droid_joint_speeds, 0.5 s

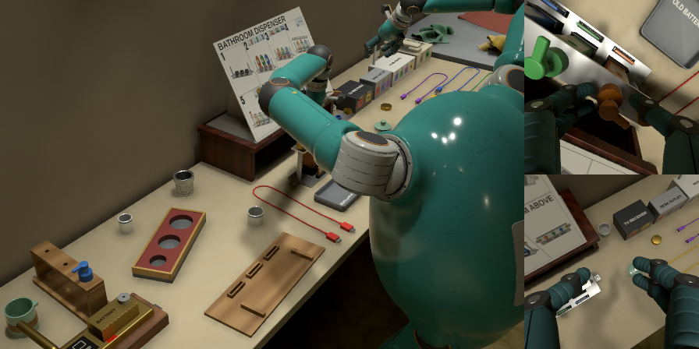R joints 137 92 -115 110 -98 63 -29, 559 -373 303, 55 -14 -82, -23 -97 0, 50, tips 0 -34 146, 12 33 147, -12 33 147. L joints 106 17 -76 62 -92 87 -157, 528 -84 135, 4 0 -100, -71 70 -3, 40, tips 0 29 145, 12 -28 146, -12 -28 146. Torso joints 451. Base. Camera -563 976 969, 66 -53 -54, -62 -78 0

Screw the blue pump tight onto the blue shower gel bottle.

[0.01, 0.00, 0.00, 0.00, 0.00, 0.01, 0.00, 0.60, 0.000, 0.000, 0.000, 0.000, 0.000, 0.000, 0.000, 0.000, 0.000, 0.00, -0.06, 0.05, -0.10, -0.03, 0.08, 2.05, 0.68, 0.000, 0.000, 0.000, 0.000, 0.000, 0.000, 0.000, 0.000, 0.000, -0.001, 0.000, 0.000, 0.000]
